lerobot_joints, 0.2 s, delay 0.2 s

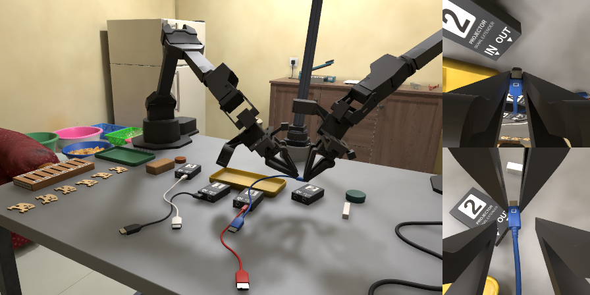R joints 53 36 75 45 47 99, 334 72 857, -14 67 -73, 95 30 9, 30. L joints 51 9 115 17 29 -37, 324 102 851, 19 -46 -87, 96 29 6, 10. Camera 1028 235 1122, -86 -42 -29, -44 90 1
{"right_j1.pos": 53.2, "right_j2.pos": 36.5, "right_j3.pos": 74.7, "right_j4.pos": 44.9, "right_j5.pos": 46.8, "right_j6.pos": 98.6, "right_grip.pos": 46, "left_j1.pos": 50.6, "left_j2.pos": 9.2, "left_j3.pos": 114.5, "left_j4.pos": 17.5, "left_j5.pos": 28.9, "left_j6.pos": -36.9, "left_grip.pos": 15}

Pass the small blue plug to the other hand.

{"right_j1.pos": 53.7, "right_j2.pos": 38.5, "right_j3.pos": 73.4, "right_j4.pos": 45.1, "right_j5.pos": 46.2, "right_j6.pos": 98.0, "right_grip.pos": 46, "left_j1.pos": 50.6, "left_j2.pos": 9.2, "left_j3.pos": 114.5, "left_j4.pos": 17.5, "left_j5.pos": 28.9, "left_j6.pos": -36.9, "left_grip.pos": 8}
